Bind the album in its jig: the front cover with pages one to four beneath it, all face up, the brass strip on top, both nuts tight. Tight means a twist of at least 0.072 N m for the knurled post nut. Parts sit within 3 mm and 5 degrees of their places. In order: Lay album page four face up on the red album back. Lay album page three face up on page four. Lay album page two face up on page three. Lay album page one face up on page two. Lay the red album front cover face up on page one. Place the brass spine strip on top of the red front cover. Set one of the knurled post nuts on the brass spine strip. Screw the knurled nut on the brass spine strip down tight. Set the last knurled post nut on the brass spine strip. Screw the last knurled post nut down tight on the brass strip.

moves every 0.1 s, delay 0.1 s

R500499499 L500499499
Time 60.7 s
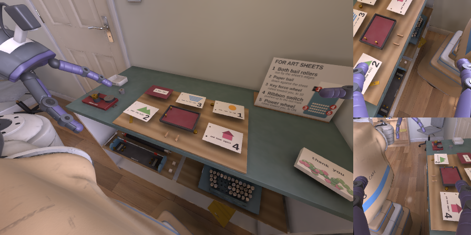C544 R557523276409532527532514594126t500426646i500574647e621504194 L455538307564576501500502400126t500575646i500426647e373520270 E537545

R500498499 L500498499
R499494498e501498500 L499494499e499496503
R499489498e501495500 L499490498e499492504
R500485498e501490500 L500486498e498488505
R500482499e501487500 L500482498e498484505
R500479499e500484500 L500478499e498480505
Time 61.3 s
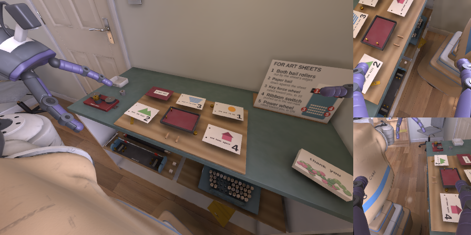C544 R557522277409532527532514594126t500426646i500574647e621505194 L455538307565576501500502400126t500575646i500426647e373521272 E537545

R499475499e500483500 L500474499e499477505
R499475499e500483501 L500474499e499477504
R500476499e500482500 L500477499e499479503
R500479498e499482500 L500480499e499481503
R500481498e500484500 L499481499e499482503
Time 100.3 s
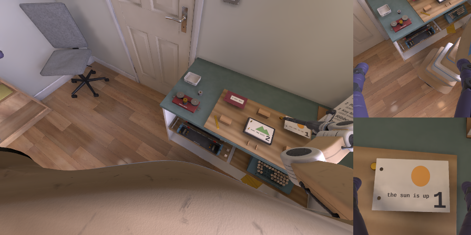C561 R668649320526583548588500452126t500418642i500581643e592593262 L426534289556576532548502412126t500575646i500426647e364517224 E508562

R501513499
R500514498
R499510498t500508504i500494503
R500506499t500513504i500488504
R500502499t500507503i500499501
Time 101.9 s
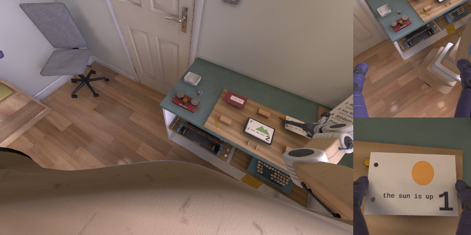C561 R668655320527583548588500452126t500429646i500571647e593593261 L426534289556576532548502412126t500575646i500426647e364517224 E508562

R477471497
R463472495500501500500
R452481495
R446492495500501500500
R445498494500502500500
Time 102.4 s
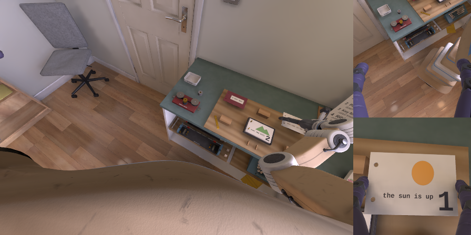C561 R651643318527583548587500451126t500429646i500571647e578598259 L426534289556577532548502412126t500575646i500426647e365517224 E508562

R446500494
R445501494500502501500
R449503494e484508459
R459509495500501501500e489505468
R471513496e492502479
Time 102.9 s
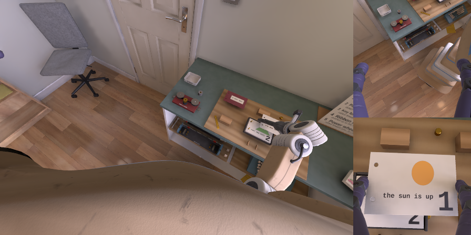C561 R625643315529583547585500448126t500429646i500571647e562603241 L426534289556576532548502412126t500575646i500426647e365517224 E508562

R485509498
R496503499500500500500
hold
hold
hold
hold
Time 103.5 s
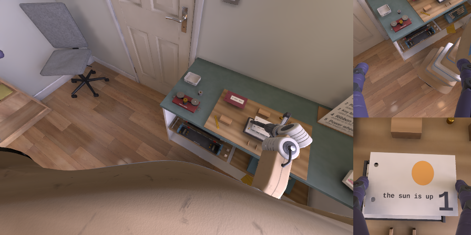C561 R617647315529584546585500447126t500429646i500571647e559604235 L426534289556576532548502412126t500575646i500426647e365517224 E508562

R496500499t500513503i500484504
R491500498
R490501497
R492502498
R495502499
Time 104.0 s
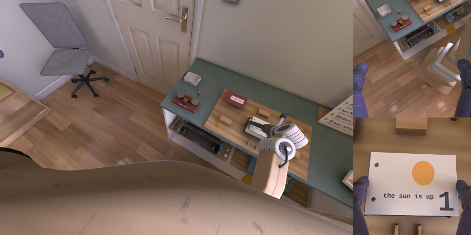C561 R614648314529584547585500447125t500430647i500572647e559604233 L426534289556576532548502412126t500575646i500426647e365517224 E508562

R498502499e502501494
R500503499e504501493
R500504499e503501495
R500504499e500500497
R501504499t500509503i500487504
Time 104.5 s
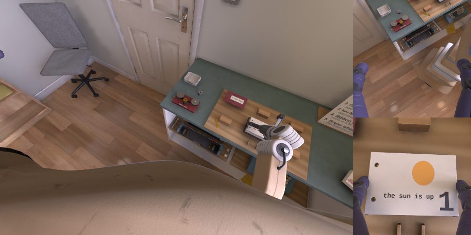C561 R612650314529584547585500447125t500430647i500572647e560604231 L426534289556576532548502412126t500575646i500426647e365517224 E508562

Rt500503501i500496502
R501499499t500499500i500501500
Rt500497500i500503499
Rt500495499i500504498
Rt500489495i500509495
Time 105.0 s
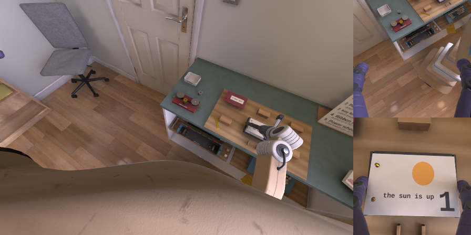C561 R612650314529584547585500447126t500428646i500575646e559604231 L426534289556576532548502412126t500575646i500426647e365517224 E508562

Rt500492496i500506497
Ri500503498
hold
hold
hold
R498487506
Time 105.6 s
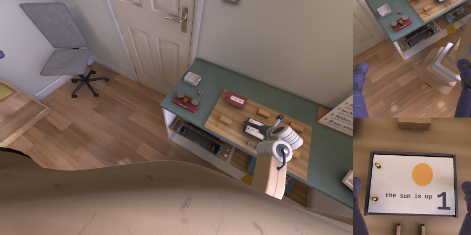C561 R612650314529584547585500447126t500418642i500581643e559604231 L426534289556576532548502412126t500575646i500426647e365517224 E508562

R495477516
R489480530
R484487544
R482493550
R481496552
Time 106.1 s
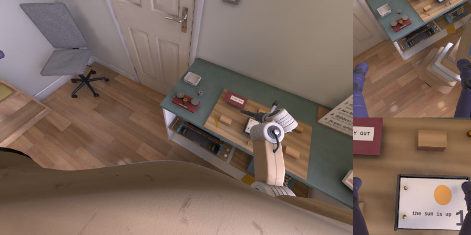C561 R607643327529583547585500447126t500418642i500581643e569604240 L426534289556576532548502412126t500575646i500426647e365517224 E508562

R480498552
R480499551e492482544
R480501552
R482506548
R485514537
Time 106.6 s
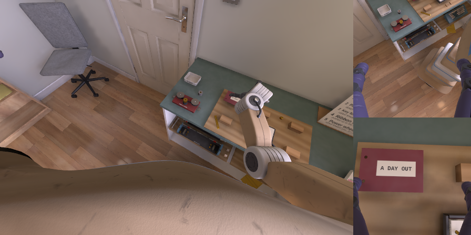C562 R597643358530584546585499447126t500418642i500581643e567595265 L426534289556576532548502412126t500575646i500426647e365517224 E508562

R490519521
R494513509
hold
hold
hold
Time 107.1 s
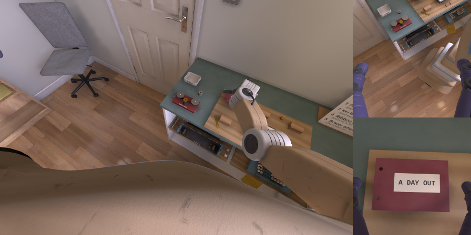C562 R593649366529584546585499447126t500418642i500581643e564587276 L426534288556576532548502412126t500575646i500426647e365517223 E508562

R501506499
R501513499
R501514499501499500500
R501510498t500508504i500494504
R500506498t500513504i500488504
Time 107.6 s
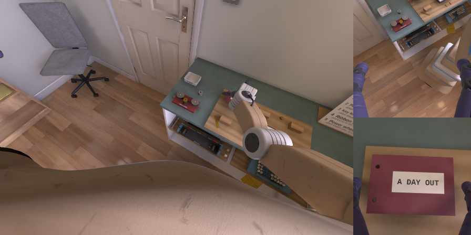C562 R593654366529583547585500448126t500419642i500581643e565586276 L426534289556576532548502412126t500575646i500426647e365517223 E508562

R501502499t500507503i500498501
R501500499i500495502
Rt500505502i500488504
Rt500511504i500480506
Rt500511504
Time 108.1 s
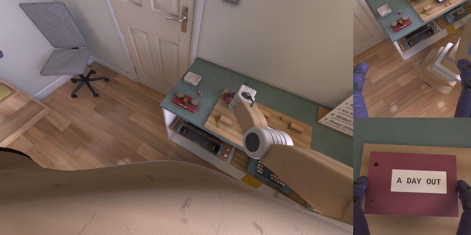C562 R593656366529583547585500448126t500428647i500573646e565586276 L426534289556576532548502412126t500575646i500426647e365517224 E508562

Rt500513503i500482505
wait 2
R501498499
R501495498
R502485496
R503475492
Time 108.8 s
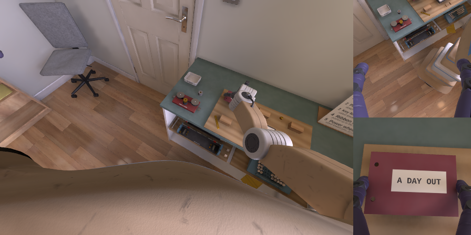C562 R593655366529583547585500448126t500430647i500572647e565586276 L426534289556576532548502412126t500575646i500426647e365517224 E508562

R509470479
R514472465e507522469
R518483455
R520493450
R521498447
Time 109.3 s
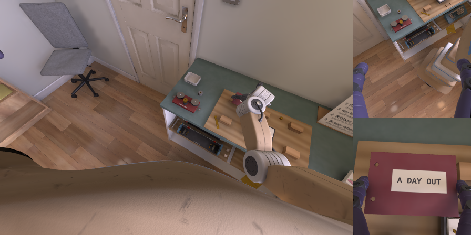C562 R598643353529583548585500448126t500430647i500572647e567596262 L426534288556576532548502412126t500575646i500426647e365517224 E508562

R521500448
R522502447
R520504451499501500500
R517509459
R512513471
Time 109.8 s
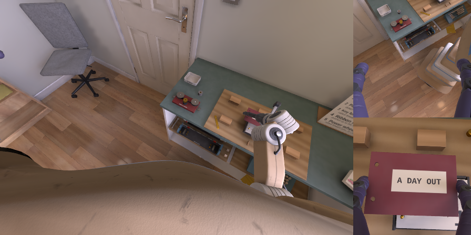C561 R608643326529583547585500448126t500430647i500572647e567604239 L426534289556576532548502412126t500575646i500426647e365517224 E508562

R507509485
R503503495
hold
hold
hold
hold
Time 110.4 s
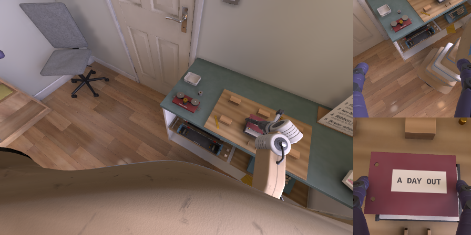C561 R611647318529584547585500447126t500430647i500572647e562604234 L426534289556576532548502412126t500575646i500426647e365517224 E508562

R502499495
R503500491501499500500
R503501490
R502502491501500499500
R502502493501500499500
R502502497
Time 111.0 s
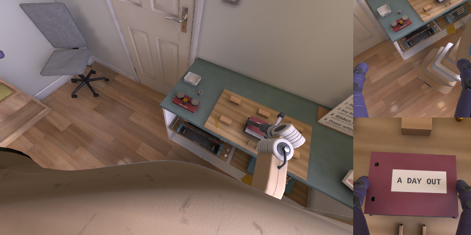C561 R612648315529583548585500448126t500430647i500572647e559604231 L426534289556576532548502412126t500575646i500426647e365517224 E508562

R501503499
R501504499
R501504499e502501497
R501504499t500509502i500486504e505501496
Rt500503501i500495502e503501497
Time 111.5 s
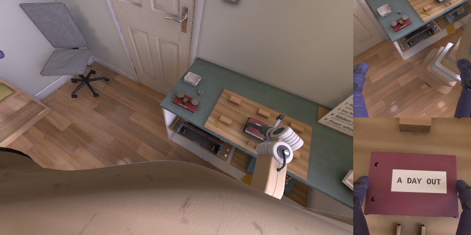C561 R612650314529583548586500448126t500430647i500572647e558604230 L426534289556576532548502412126t500575646i500426647e365517224 E508562

R500499499t500499500i500501500
R500497499t500497500i500503499
R501496499t500495499i500505498
R501490499t500490495i500509495
R501483499t500493496i500506497
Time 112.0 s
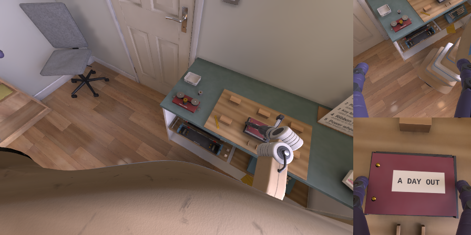C561 R612650314529583548586500448126t500426646i500575646e559604230 L426534289556576532548502412126t500575646i500426647e365517224 E508562

R501480499i500503498
R501482499
R501488500
hold
hold
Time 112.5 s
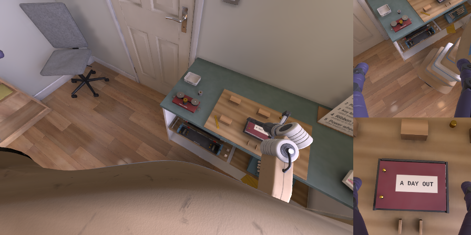C561 R612642314529582548586500448126t500419642i500581643e565605229 L426534289556576532548502412126t500575646i500426647e365517224 E508562

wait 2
Rt500502501i500498501
Rt500504503i500496503
Rt500506503i500494503
Rt500505503i500495503
hold
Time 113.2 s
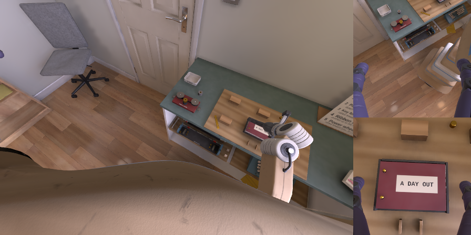C561 R612642314529583548586500448126t500422645i500578645e565605229 L426534289556576532548502412126t500575646i500426647e365517224 E508562

Ri500498501
hold
hold
R497500500500499500500t500512500i500488500
R492500500500498500500
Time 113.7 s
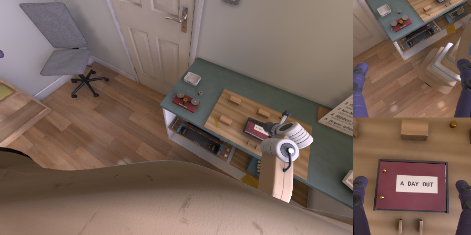C561 R612642314529583548586500448126t500426647i500573647e565605229 L426534289556576532548502412126t500575646i500426647e365517224 E508562

R487500501499496501500t500510499i500489499
R484499502499495501500t500507499i500490499
R481499503499494500500t500506500i500489500
R478500503498494500500t500506500i500488500
R477501503498493501500t500506500i500487499e510500498
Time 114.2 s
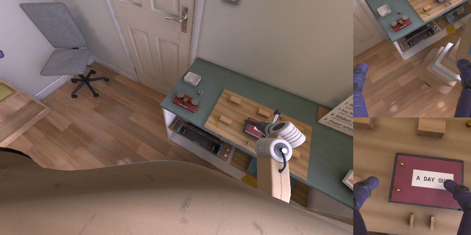C561 R603642316525583549590499456094t500443646i500554646e566605227 L426534289556576532548502412126t500575646i500426647e365517224 E508562

R476501504499492501500t500507500i500488494
R476500504499492501500t500507500i500487489
R476499504499492501500t500508500i500488486
R476499504499492501500t500508496i500489490
R476500504499492501500t500508493i500490495
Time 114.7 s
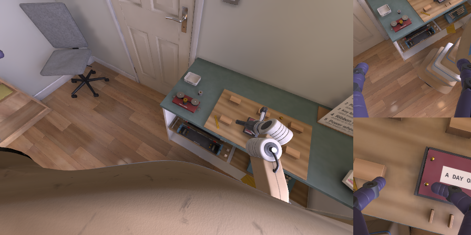C561 R590643318517585550595499469062t500454646i500532634e570605227 L426534289556576532548502412126t500575646i500426647e365517224 E508562

R477500504499492501500t500508489i500491498
R475500504499492501500t500512487i500494499
R476500503499492500500t500510491i500494500
R476500503499492500500t500508495i500495500
R476501504499492501500t500505499i500496500
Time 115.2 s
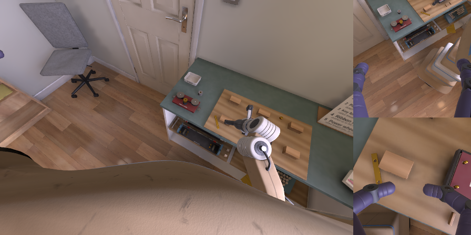C561 R576643321510586550599499483035t500470631i500521631e571605229 L426534289556576532548502412126t500575646i500426647e365517224 E508562

R477503504499492501500t500505500
R478507503500492501500t500507500
R480510502500492501500t500504499i500498499
R483514502500493501500t500504499i500495498
R488517502500493500500t500499500i500499500e478497495
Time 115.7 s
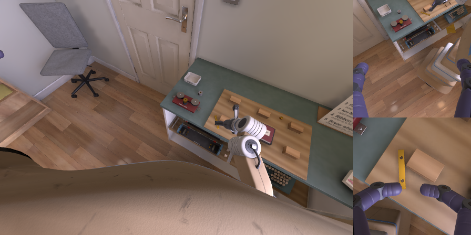C561 R564647323502587550600500498023t500478630i500518630e563605229 L426534289556576532548502412126t500575646i500426647e365517224 E508562

R492518500501494500500t500502500i500496499e486498494
R496516499501495501500t500503501i500502501e495499495
R498513499500496501500t500503499i500498499e499500497
R500509499500497500500t500501500i500503501e500500499
R500505500e500500499
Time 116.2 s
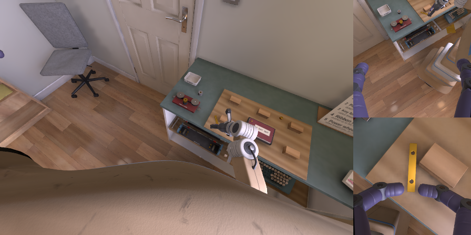C561 R561656324497587549600500507017t500482629i500515630e557604228 L426534289556576532548502412126t500575646i500426647e365517224 E508562

R501501499t500500501e500500499
Re500500499
hold
R501500500
R501504500500501501500
R501508500500502501500
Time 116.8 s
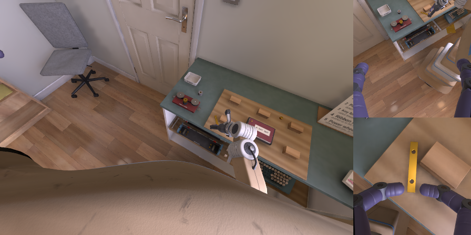C561 R561658324496587550600500508020t500481630i500518630e557604227 L426534289556576532548502412126t500575646i500426647e365517224 E508562

R501510499e502500500
R501509499501501500500e506501499
R501506499e507501499
R501503499e506501500
R500501500500500500500
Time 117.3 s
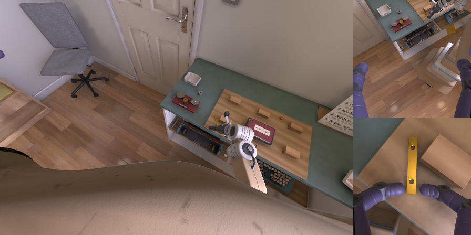C561 R561662324497586550600500505020t500481630i500518630e558604227 L426534289556576532548502412126t500575646i500426647e365517224 E508562

hold
hold
R501500499t500505500i500495500
hold
hold
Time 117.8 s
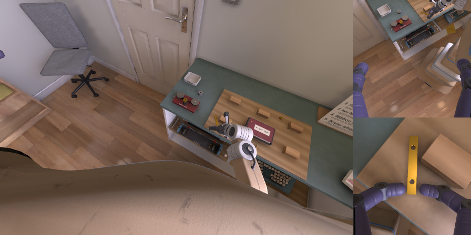C561 R561663324497586550600500506015t500484630i500516630e559604227 L426534289556576532548502412126t500575646i500426647e365517224 E508562

Rt500503500i500495500
hold
Rt500503500i500495500
Rt500499500i500499500
Rt500502498i500495497
Rt500505496i500490494
Rt500507496i500488493
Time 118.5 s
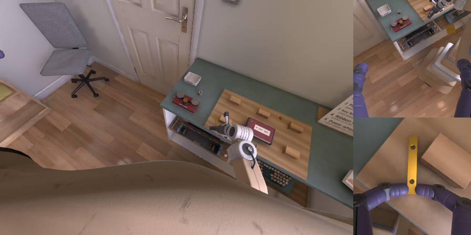C561 R561663324497587550600500505008t500487629i500511630e559604227 L426534289556576532548502412126t500575646i500426647e365517224 E508562

hold
Rt500508496i500487493
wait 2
R497500500499506500500
R494499500499513500500
R492499499500515500500
R491499499500516500500
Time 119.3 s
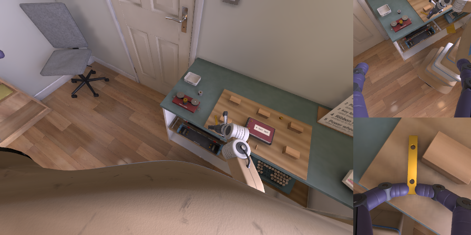C561 R559663324503587549600500494007t500488630i500511631e559604228 L426534289556576532548502412126t500575646i500426647e365517224 E508562

R491499499500516500500t500507496i500488493e497499512
R492500499500516500500t500508495i500487492e501500514
R493499499500515500500t500507496i500488493e501499515
R494499498500513499500t500504498i500492496e499499514
R496498499501508499500t500501499i500497499e498499509
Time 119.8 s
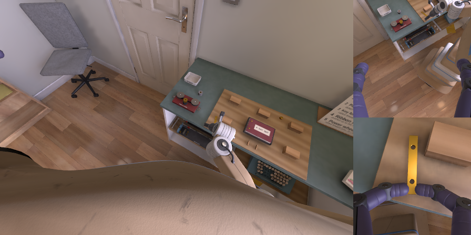C561 R555663323515587547595501468007t500488630i500511631e558604234 L426534289556576532548502412126t500575646i500426647e365517224 E508562

Rt500499500i500501500
R500497500t500497500i500504500
R501498499t500495500i500506500
Rt500495500i500506500
Rt500497500
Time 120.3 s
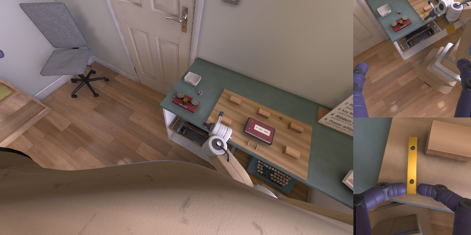C561 R554662323519586547592500461015t500484630i500515631e558604236 L426534289556576532548502412126t500575646i500426647e365517224 E508562

R501497500
R503489505
R505481510
R508486516
R509496519
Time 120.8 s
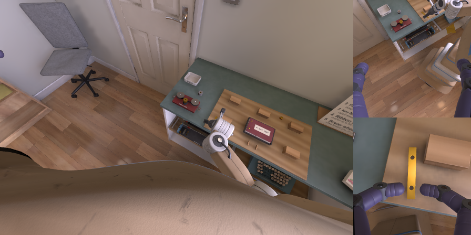C561 R555658326519586547592500462020t500482630i500518631e558603239 L426534289556576532548502412126t500575646i500426647e365517224 E508562

R506501513
hold
R501498499500500501500
hold
R501499499
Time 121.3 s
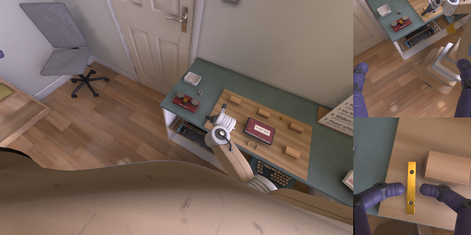C561 R558657331519587546592500462020t500482630i500518631e558602243 L426534289556576532548502412126t500575646i500426647e365517224 E508562

R501500500
R501504500e503500501
R501508500e505501500
R501510499e504501499
R500509499e503501499
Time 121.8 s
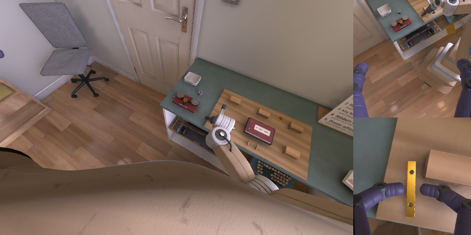C561 R558660331519587546592500461020t500482630i500518631e559603243 L426534289556576532548502412126t500575646i500426647e365517224 E508562

R500507499
R500503499
hold
R501501498500500500500
Rt500506500i500495500
hold
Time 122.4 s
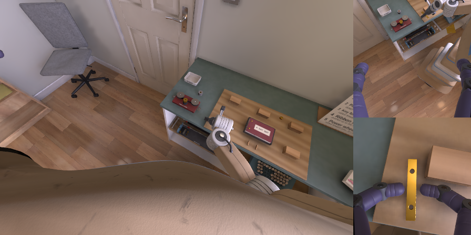C561 R558663332519586546592500461020t500482630i500518630e560603243 L426534289556576532548502412126t500575646i500426647e365517224 E508562

hold
Rt500503500i500495500
Ri500495500
Rt500502500
Rt500500501i500498500
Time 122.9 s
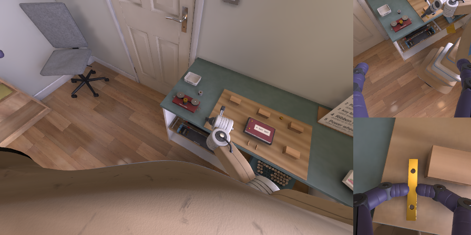C561 R558663331519586546592500461008t500488630i500512631e560603243 L426534289556576532548502412126t500575646i500426647e365517224 E508562

Rt500500499i500497498
Rt500503498i500493496
Rt500505497i500490495
Ri500491495
Ri500490495
Rt500506497
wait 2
R500497499
R500493499
R501490499t500505497i500492496
R501488499t500503498i500495497
R504481499500501500500t500502499i500496498
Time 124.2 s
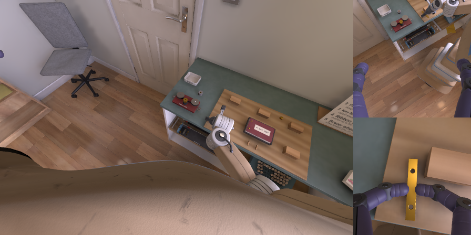C561 R557661331519587546592500461007t500488630i500511630e560603243 L426534289556576532548502412126t500575646i500426647e365517224 E508562

R509473499500502499500
R521472497500504500500
R534474496500505500500t500504498i500494497e528498511
R545483495499505500500t500504497e530499504
R551492495499506500500t500505497i500493496e524501495
